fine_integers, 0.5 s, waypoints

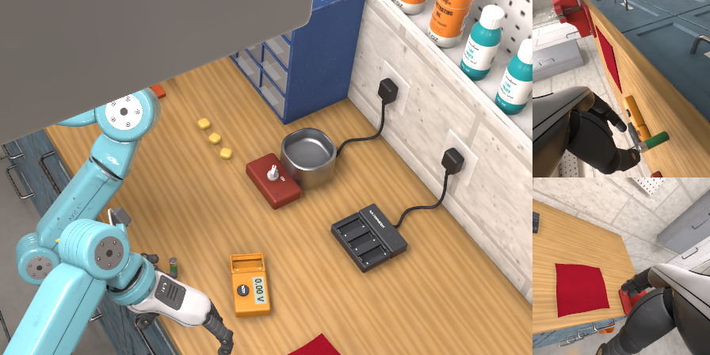R 551 -35 276, 0 0 -100, 100 0 0, 96, tips 15 -12 123, 21 106 124, 4 106 125. L 442 179 64, 44 77 -45, -87 50 0, 18, tips 15 -24 124, 15 -70 126, 6 -44 74. Camera 739 -587 1391, -10 60 -79, 97 23 5
55085,-3503,27596,-22215,-22213,-2,9600,1500,-1199,12308,2123,10561,12426,403,10631,12534,44242,17859,6374,-10520,18228,6477,1797,1453,-2364,12423,1530,-6970,12551,620,-4351,7430

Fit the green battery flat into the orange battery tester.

55093,-3505,27607,-22217,-22215,-8,9600,1500,-1198,12308,2123,10560,12426,403,10630,12534,45149,20158,4028,-10576,18286,6398,1762,1465,-2353,12425,1479,-6938,12508,611,-4348,7437
